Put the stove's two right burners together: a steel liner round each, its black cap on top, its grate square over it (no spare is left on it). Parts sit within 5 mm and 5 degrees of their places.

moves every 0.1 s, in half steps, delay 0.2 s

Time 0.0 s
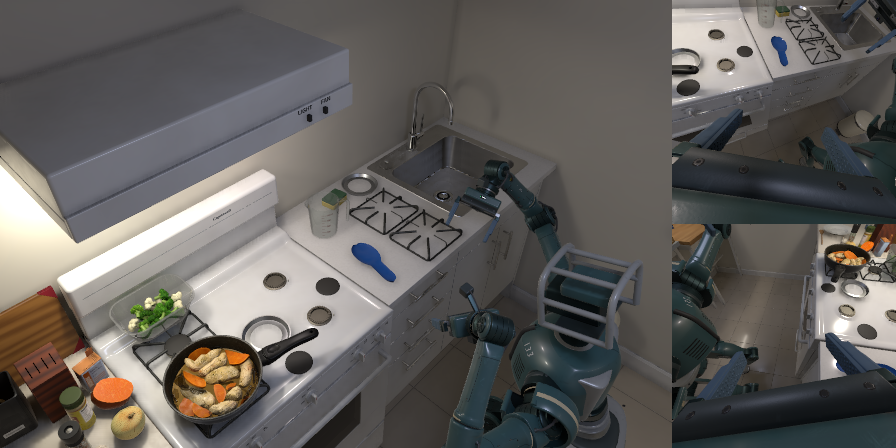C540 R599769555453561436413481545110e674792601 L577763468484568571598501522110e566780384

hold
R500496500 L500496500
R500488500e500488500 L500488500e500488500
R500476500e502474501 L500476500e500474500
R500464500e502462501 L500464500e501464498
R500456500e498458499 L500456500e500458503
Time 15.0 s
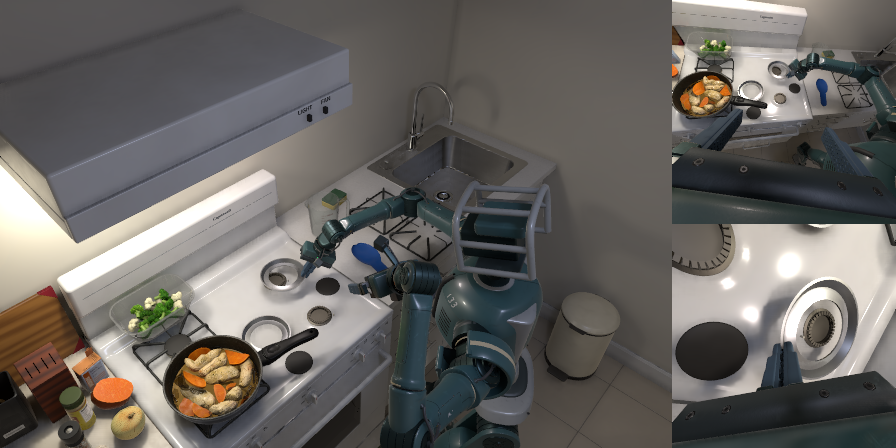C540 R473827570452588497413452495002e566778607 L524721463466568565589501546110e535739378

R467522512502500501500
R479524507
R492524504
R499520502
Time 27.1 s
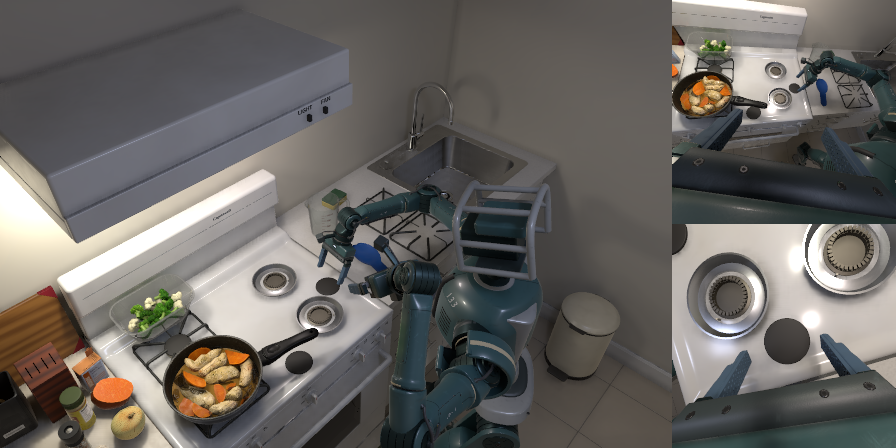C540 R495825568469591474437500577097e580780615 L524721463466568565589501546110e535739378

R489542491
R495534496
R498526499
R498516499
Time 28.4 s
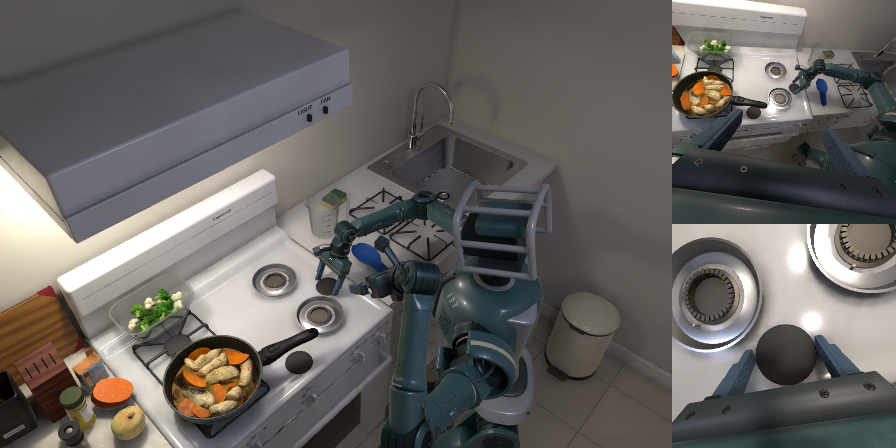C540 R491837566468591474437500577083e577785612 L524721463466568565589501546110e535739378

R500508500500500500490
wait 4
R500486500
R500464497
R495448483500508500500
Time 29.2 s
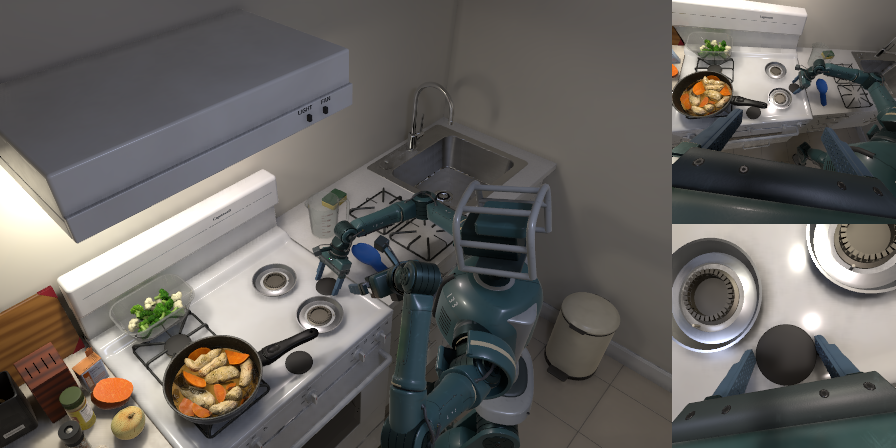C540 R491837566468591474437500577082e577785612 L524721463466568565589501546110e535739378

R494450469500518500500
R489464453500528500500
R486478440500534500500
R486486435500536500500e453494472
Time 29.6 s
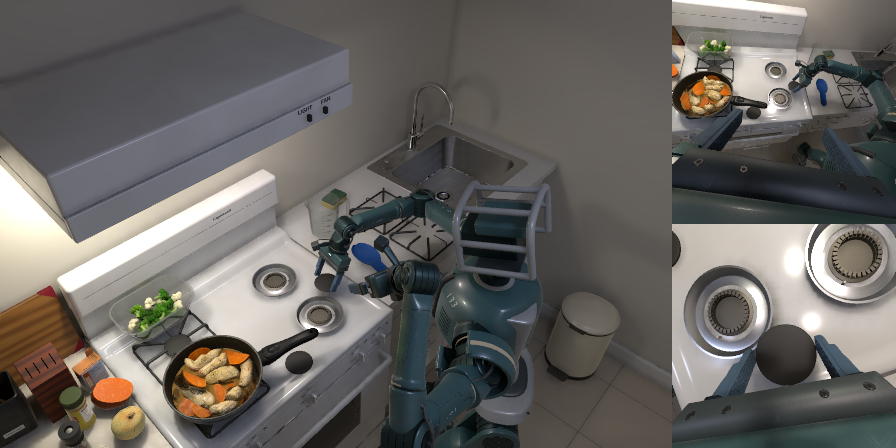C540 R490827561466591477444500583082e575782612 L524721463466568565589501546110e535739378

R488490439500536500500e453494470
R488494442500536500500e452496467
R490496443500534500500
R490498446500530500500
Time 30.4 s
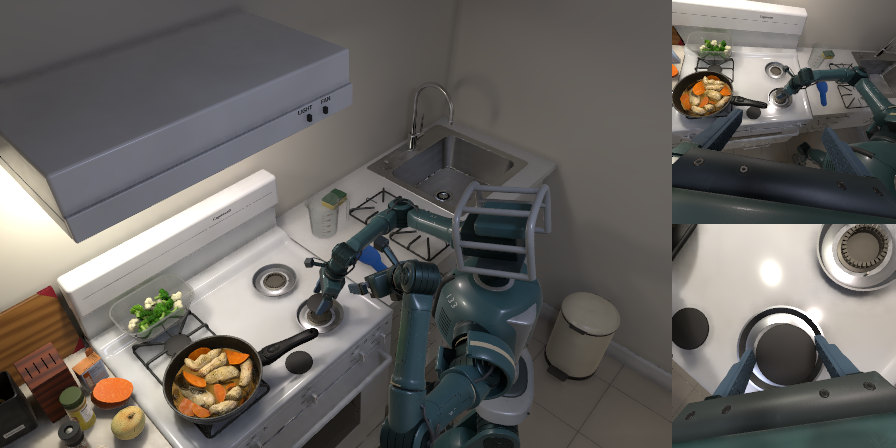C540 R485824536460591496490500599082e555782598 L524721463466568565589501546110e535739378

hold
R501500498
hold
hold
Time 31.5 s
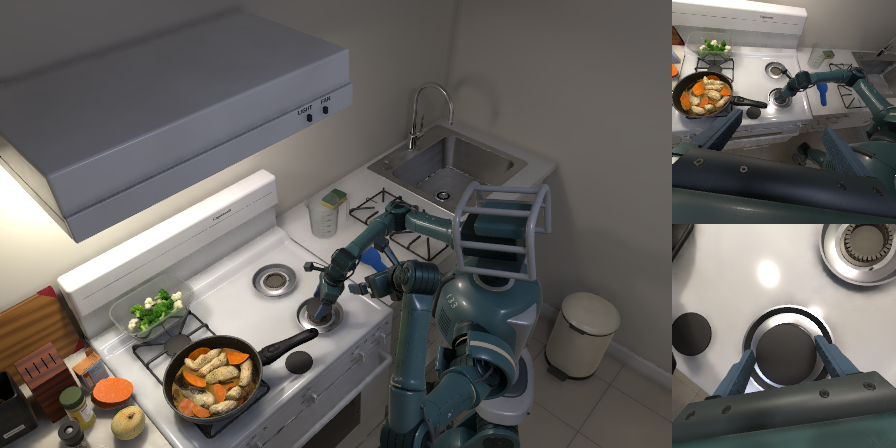C540 R485827534460591497494500600082e553783595 L524721463466568565589501546110e535739378

R500524500
R500518500
R500510500
R502508501
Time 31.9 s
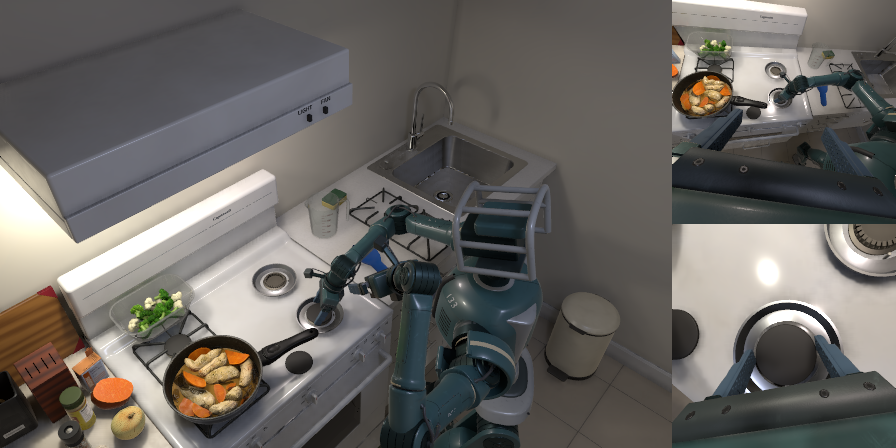C540 R485833534460591497494500600082e553786595 L524721463466568565589501546110e535739378

hold
R502508501501500498515
hold
hold
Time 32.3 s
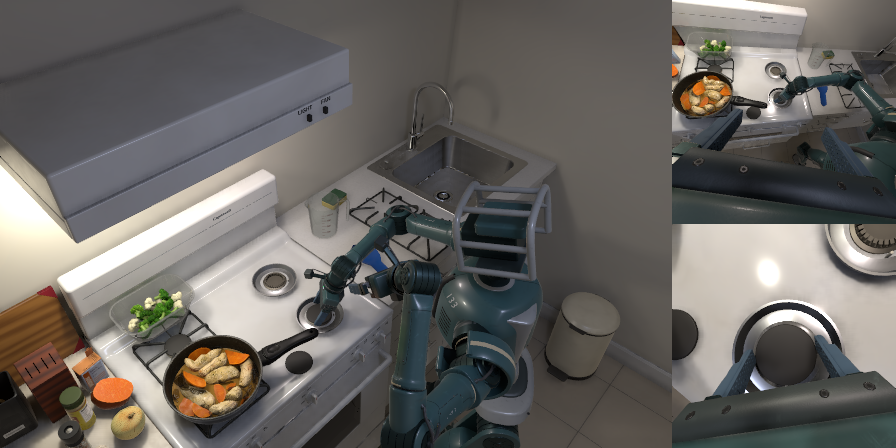C540 R485834534459591497494501600082e554787595 L524721463466568565589501546110e535739378

hold
hold
hold
R500478497
R502460494502502501500
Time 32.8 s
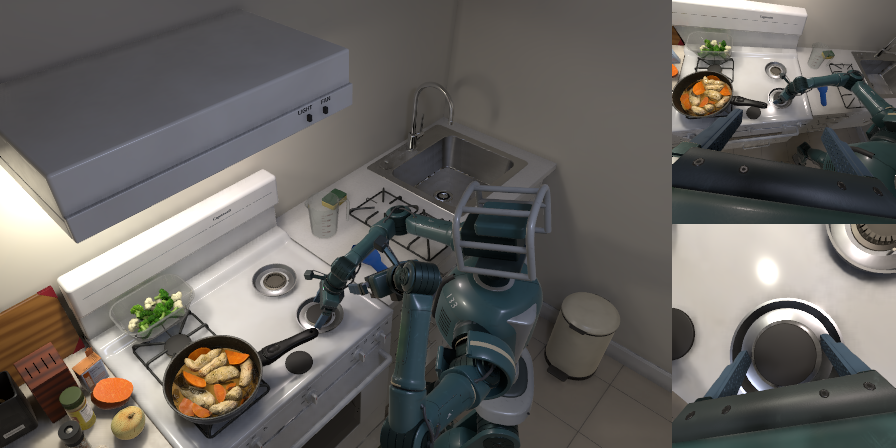C540 R485835534460591497494500600097e554787594 L524721463466568565589501546110e535739378

R511466483502506504500
R519482467502512510500
R528496446505520517500
R535506425507526521500
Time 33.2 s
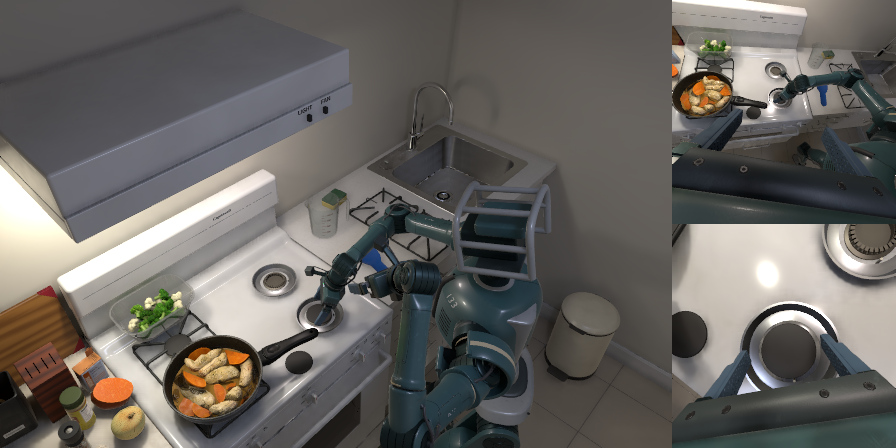C540 R486829532458591499496500600097e552784594 L524721463466568565589501546110e535739378

R526502413507528523500
R511494409507530523500e446506401
R495486411507530523500e444476391
R482478414507530523500e447450383
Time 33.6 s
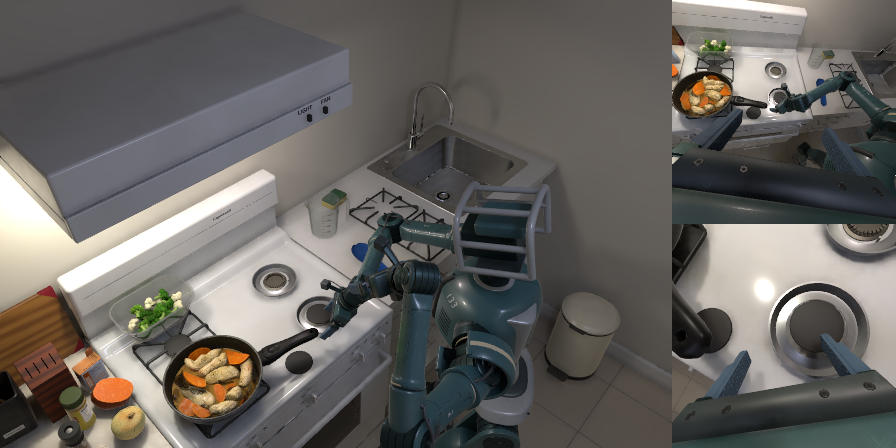C540 R492828517446584511514497599097e545788582 L524721463466569565589501546110e535739378

R479480414505530522500e457436375
R482484417505528522500e472438372
R487490420505524522500e488452375
R492496424503520518500e502480386
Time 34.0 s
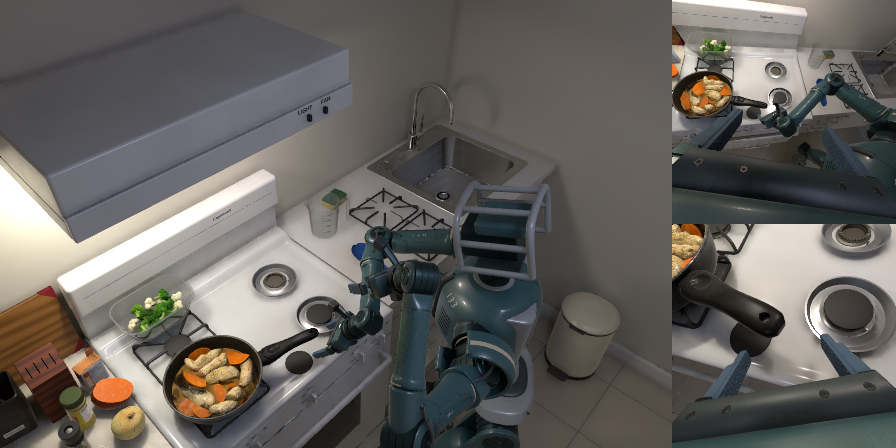C540 R490825497437573528537496593097e534779556 L524721463466569564589501546110e535739378

R497502446501514511500e507498418
R501502467502508507500e507506449
R501502483502504504500e505506478
R500500490499502502500
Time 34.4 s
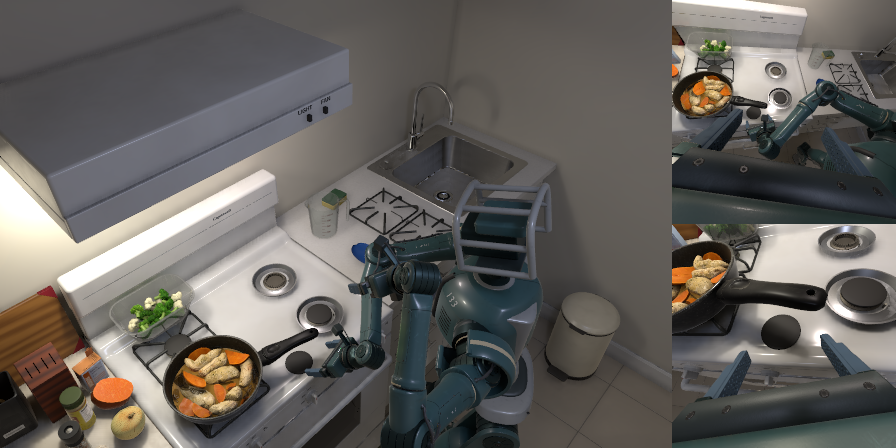C540 R488824482434563541552499585097e533773532 L524721463466568565589501546110e535739378

hold
hold
hold
R500502500
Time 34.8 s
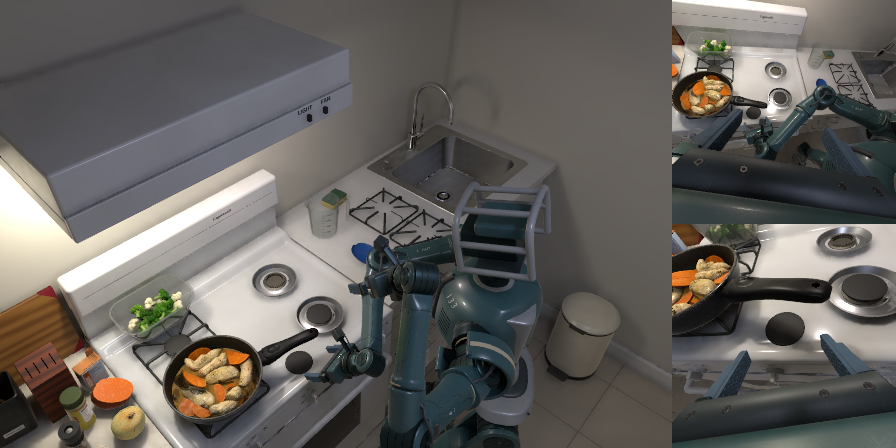C540 R488824479434562543554500584097e534774529 L524721463466568565589501546110e535739379

hold
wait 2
R487510510
R471520520
R460526527
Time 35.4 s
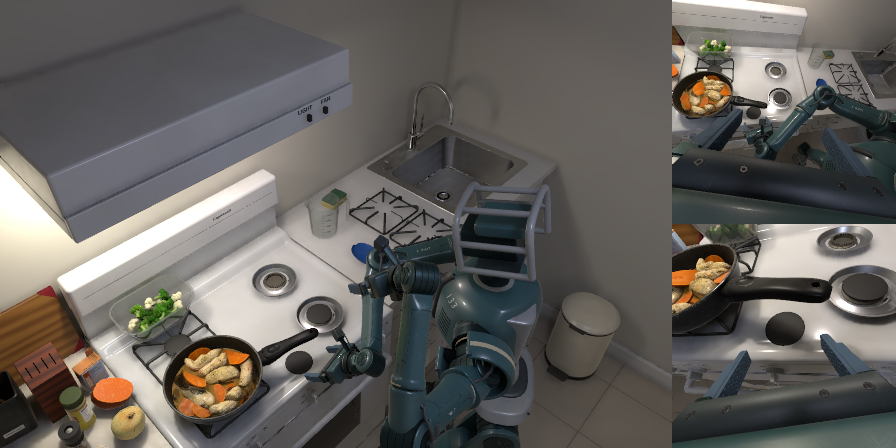C540 R488825479434562542554500584097e534774529 L524721463466568565589501546110e535739378

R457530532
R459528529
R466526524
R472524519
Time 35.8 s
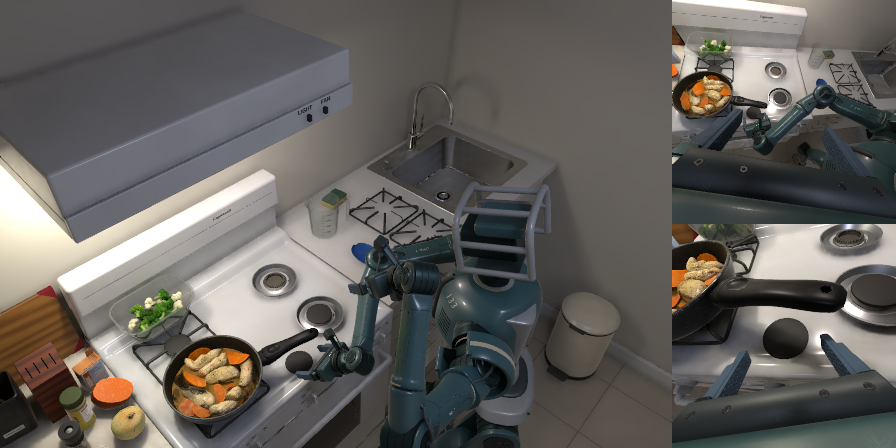C540 R480830485434562543554500584097e534776532 L524721463466568565589501546110e535739378

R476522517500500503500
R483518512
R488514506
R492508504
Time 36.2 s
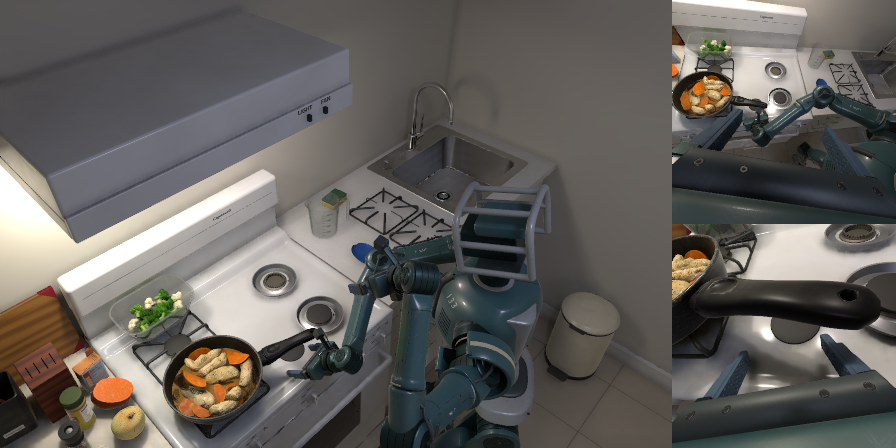C540 R473836489434561543554500584097e534779533 L524721463466568565589501546110e535739378

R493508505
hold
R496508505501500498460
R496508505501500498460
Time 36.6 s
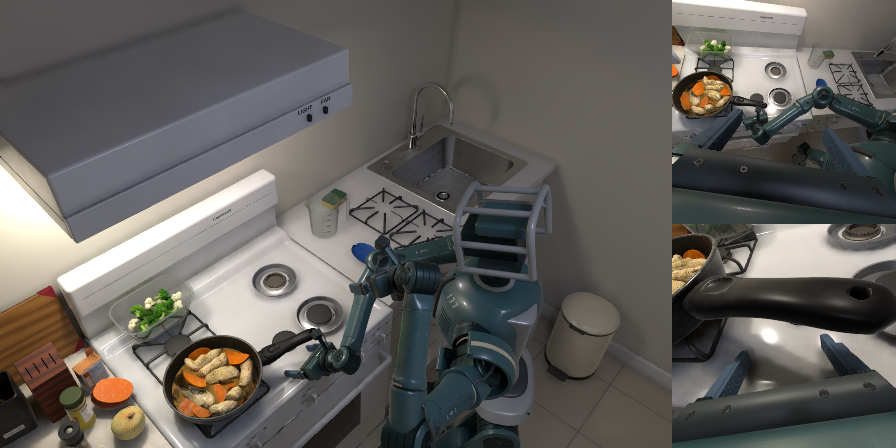C540 R472837490433561542554501584097e534780534 L524721463466568565589501546110e535739378

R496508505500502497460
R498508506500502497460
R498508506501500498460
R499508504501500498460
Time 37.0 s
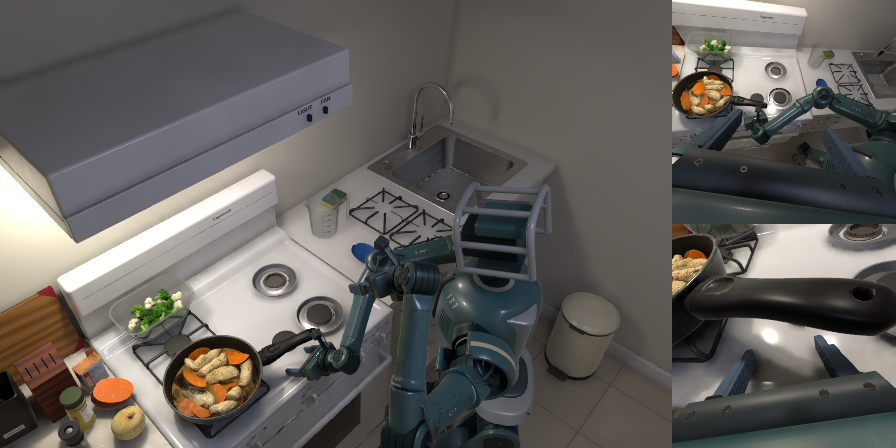C540 R472837490433561542554501584077e534780534 L524721463466568565589501546110e535739378

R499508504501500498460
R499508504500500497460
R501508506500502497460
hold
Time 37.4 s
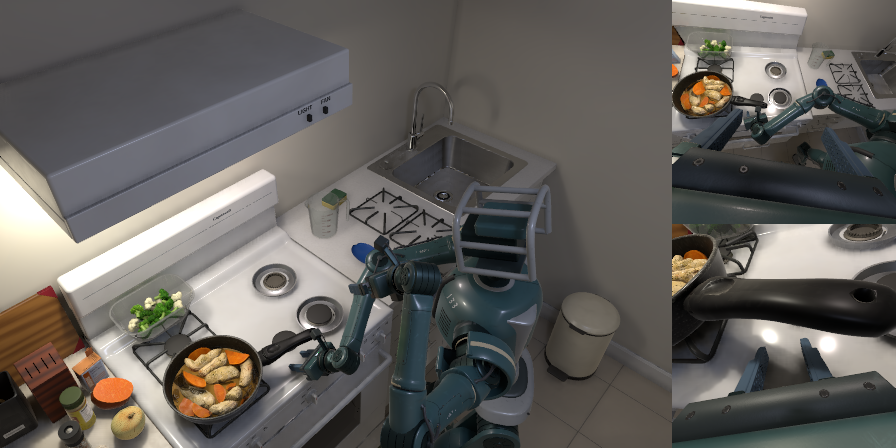C540 R471837490432561542553501585041e534780534 L524721463466568565589501546110e535739378

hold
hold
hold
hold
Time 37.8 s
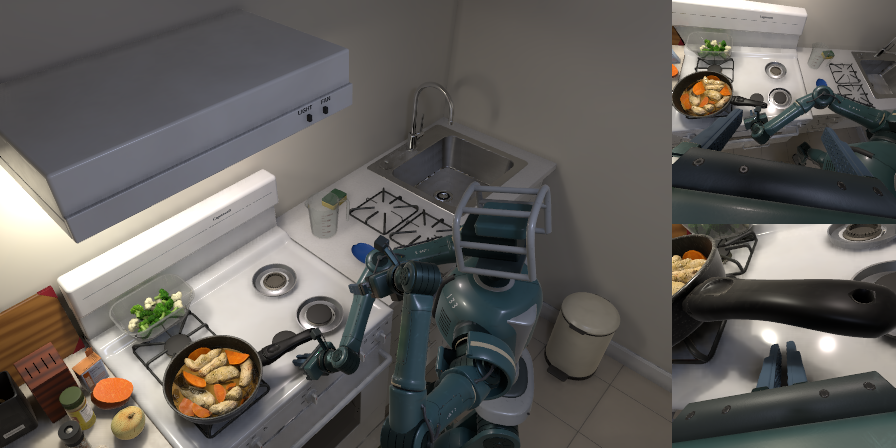C540 R471837490433561542554501584005e534780534 L524721463466568565589501546110e535739378

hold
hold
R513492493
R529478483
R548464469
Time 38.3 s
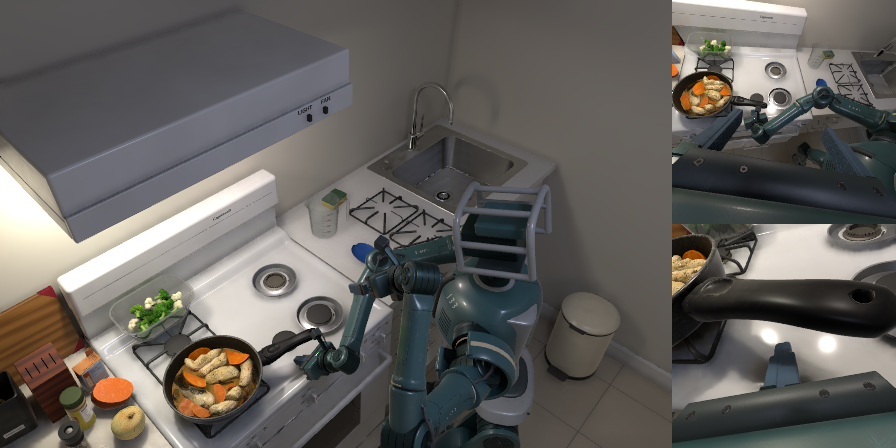C540 R472837490433561542554501584000e534780534 L524721463466568565589501546110e535739378

R560460464500500500540
R562464468501500498540
R556474478501498498540
R542488495503486497540
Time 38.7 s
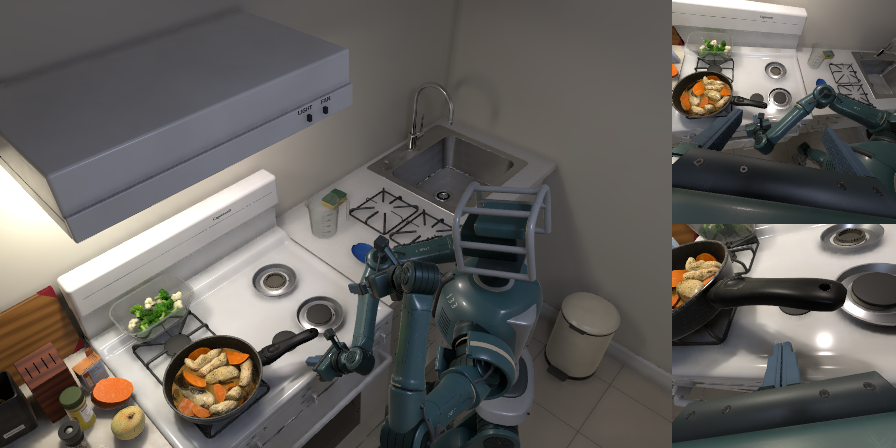C540 R483829483433561542554501584005e534776532 L524721463466568565589501546110e535739379

R529498515502476494540
R523508532503470493540
R521514540503466493540
R514512550502464491540
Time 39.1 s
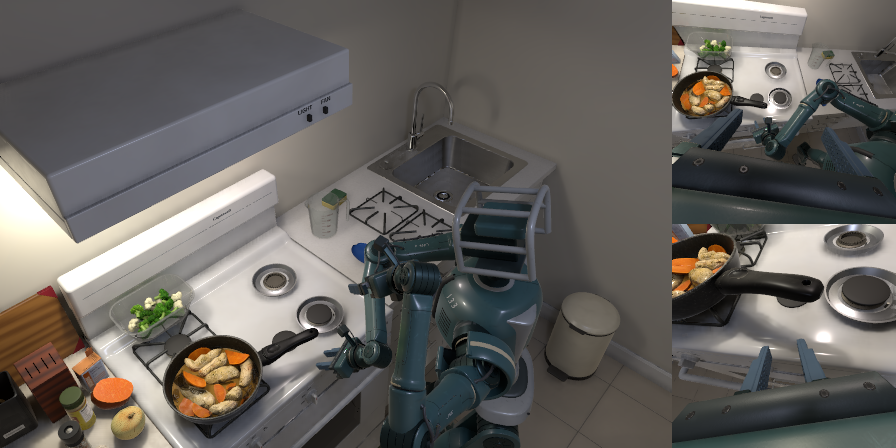C540 R492827484430563534542498591041e533773537 L524721463466568565589501546110e535739378

R505510555502464491540
R497506549502466491534
R490504541502466491500
R485500534503466493500e520474570
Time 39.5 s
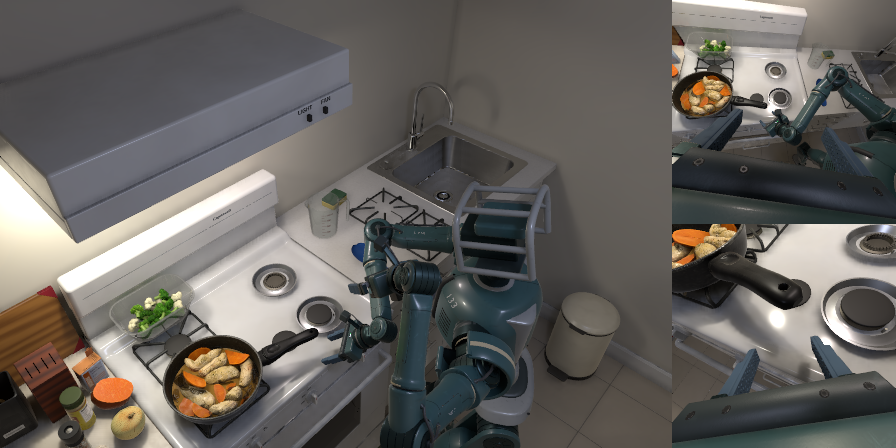C540 R494829495427566515515494599077e533769556 L524721463466568565589501546110e535739378

R484500533503466493500e523470564
R482498532502464491500
R481500533502464491500
R476500537502466491500
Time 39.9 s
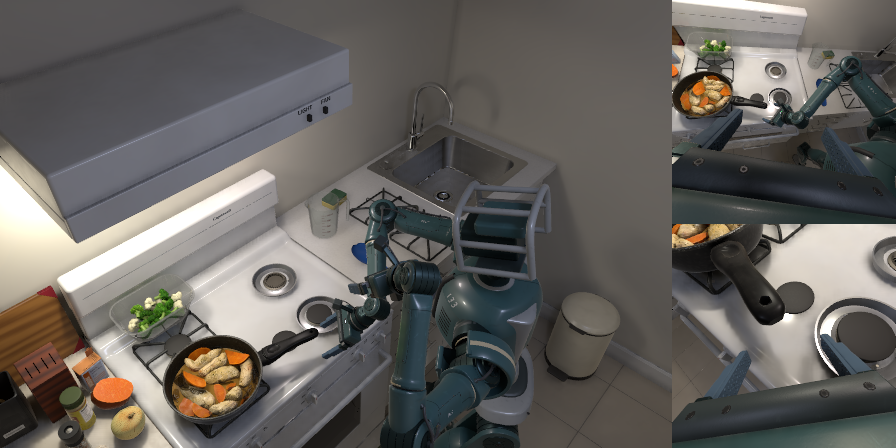C540 R491829503429570497488492599097e538764572 L524721463466568565589501546110e535739378

R473498537502466491500
R474498533503464493500
R476496530503464493500e524464527
R477496525502464491500e519460515
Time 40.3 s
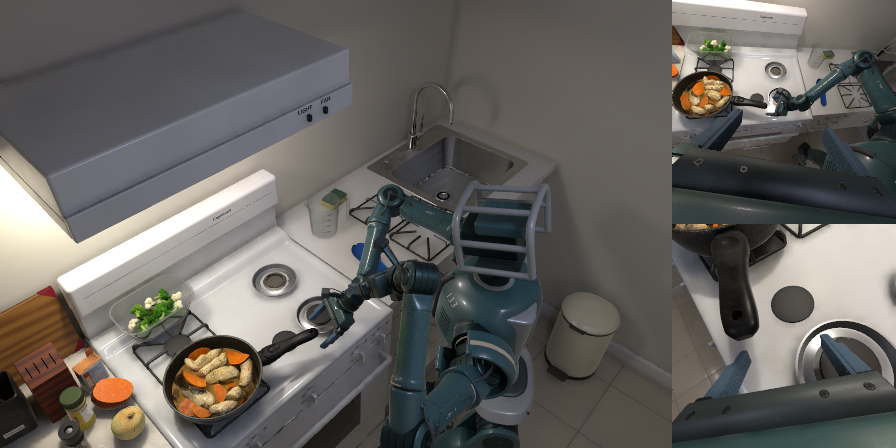C540 R486829510437575480462492592097e545759585 L524721463466568565589501546110e535739378

R478494521501464493500e512464504
R477498515502466494500
R476500511503466493500
R468498508503466493500
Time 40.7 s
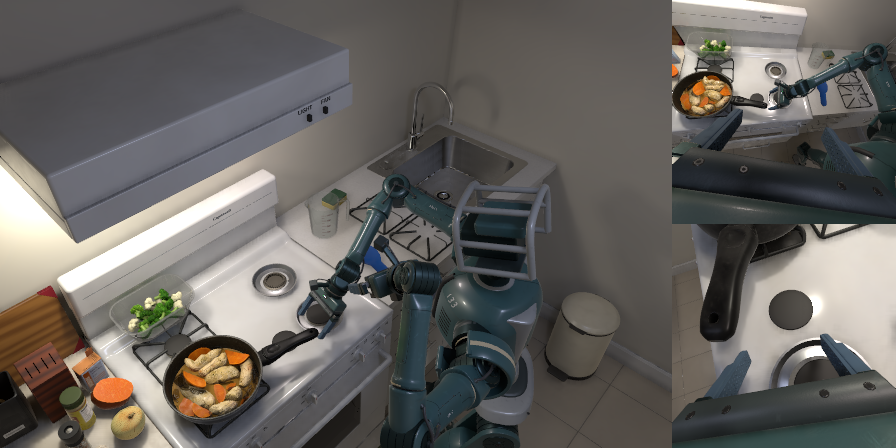C540 R481828516448578466438493578097e549752589 L524721463466568565589501546110e535739378

R461496507502466494500e492554507
R458496505503464493500e486572499
R457494496503464493500e476556476
R463492486502468494500
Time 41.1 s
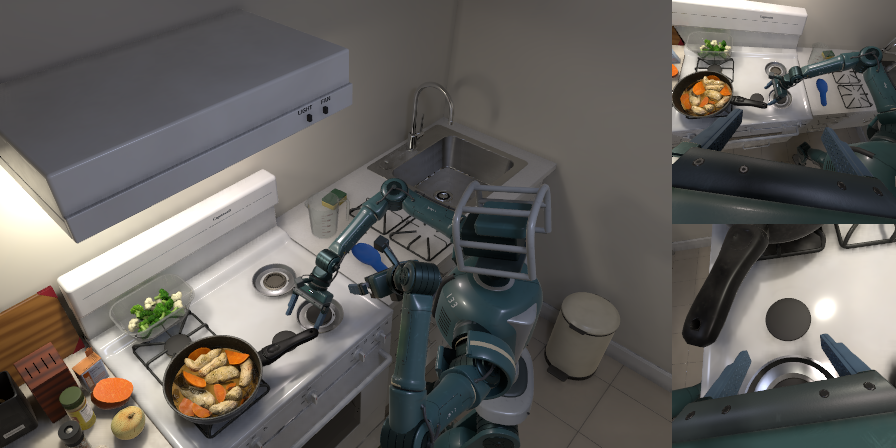C540 R473828518463582456420495559097e547755588 L524721463466568565589501546110e535739378

R468492482501472496500
R476494486503480497500
R485498490501488498500
R491500492500492500500
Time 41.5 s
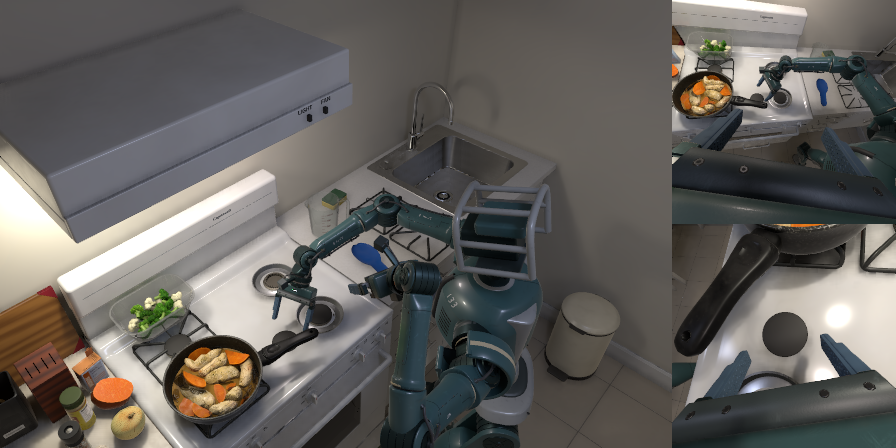C540 R465826515477584450408499539097e542765581 L524721463466568565589501546110e535739378

R494504495
hold
hold
hold
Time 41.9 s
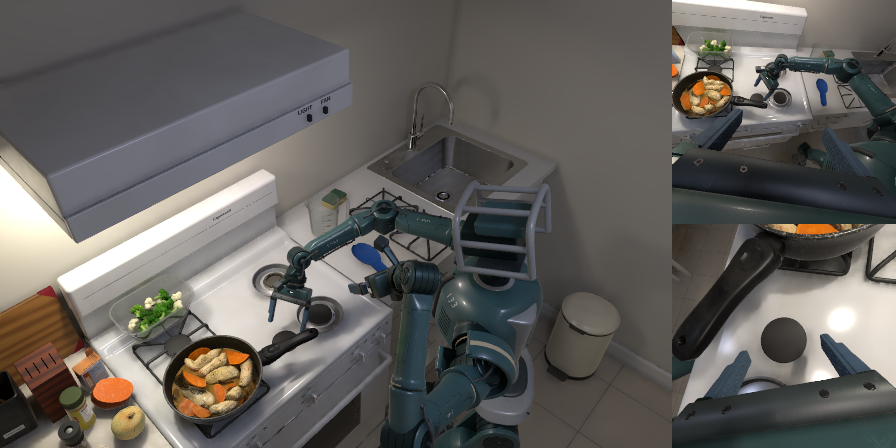C540 R463826513480584449406499535097e539767576 L524721463466568565589501546110e535739378

R499500502
hold
hold
R497516485
R493532471500500497500
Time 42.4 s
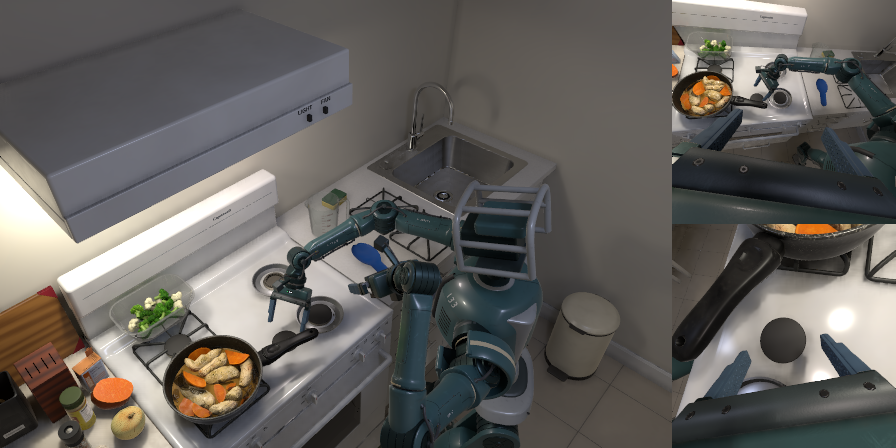C540 R463826514480584450406499535097e539767576 L524721463466568565589501546110e535739378

R491540470
R493538477
R496532486
R498524493
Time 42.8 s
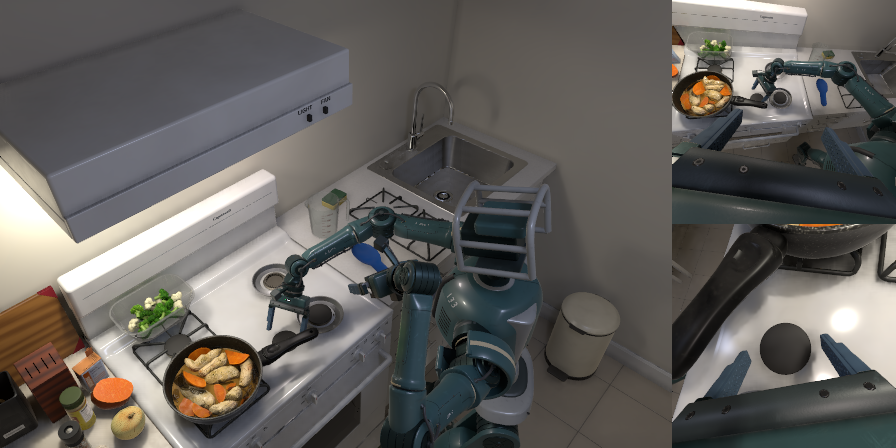C540 R461832509482584449406500535097e537771571 L524721463466568565589501546110e535739378

R498516499
R500508500
R500504500
R500504500500500500460
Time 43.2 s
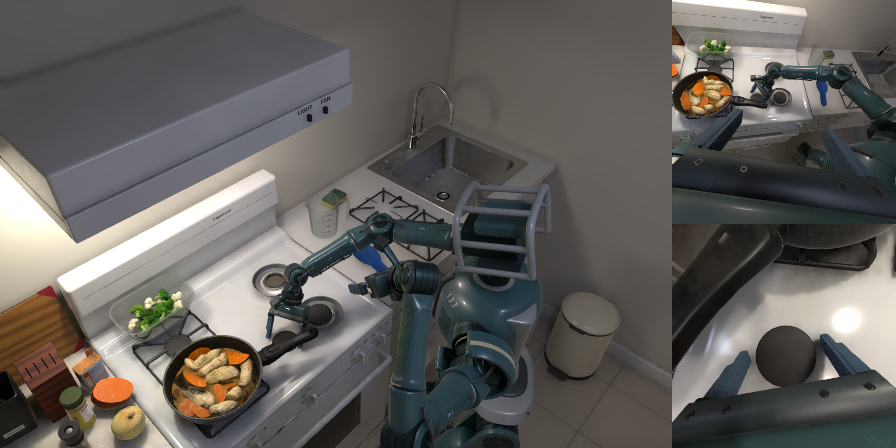C540 R461837507481584449406500535097e536774568 L524721463466568565589501546110e535739378

R500504500500500500460
R500504500500500500460
R500504500500500500460
R500504500500498500490
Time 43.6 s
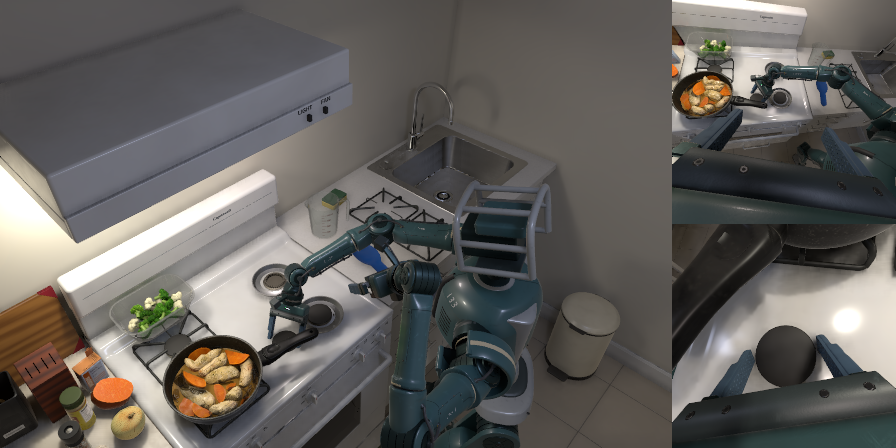C540 R461837507481584449406501535083e536775568 L524721463466568565589501546110e535739378

R500504500502498501490
R500504500502500501490
hold
hold
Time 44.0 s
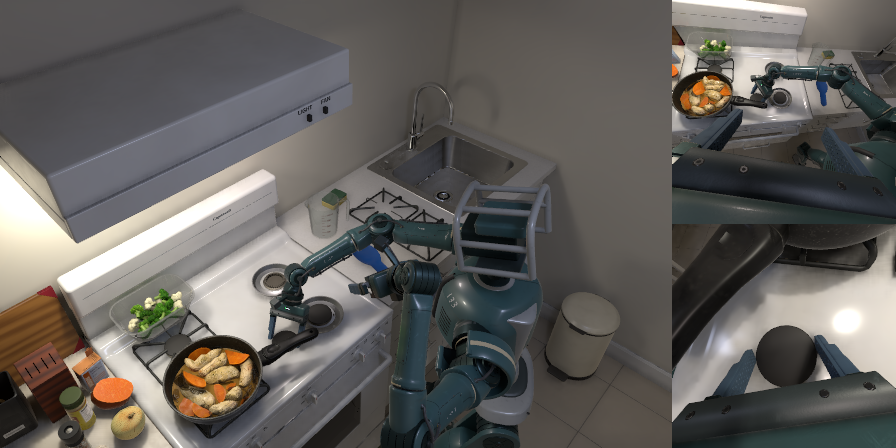C540 R461837507481584449406500534082e536775568 L524721463466568565589501546110e535739378

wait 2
R499482502
R498458506500502500500
R494446523500510500500
R491452544500518500500
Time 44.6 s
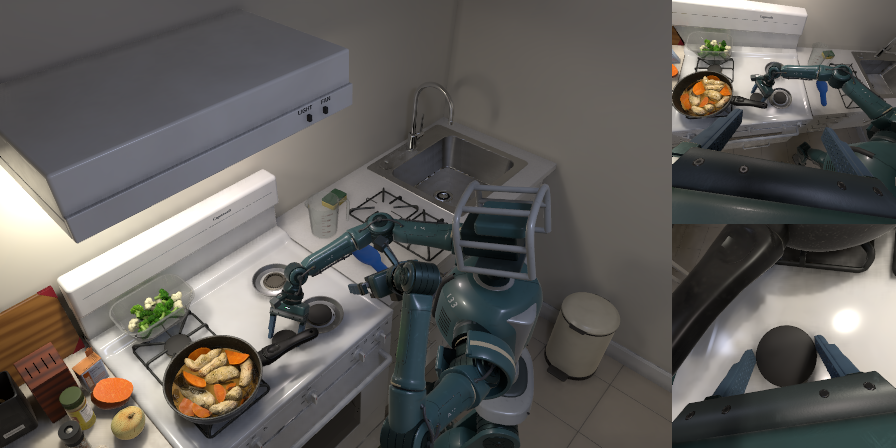C540 R461835507481584449406500535082e536774569 L524721463466568565589501546110e535739378

R483464569500526500500
R480476586500532500500
R478482588500536500500
R479488583500536500500
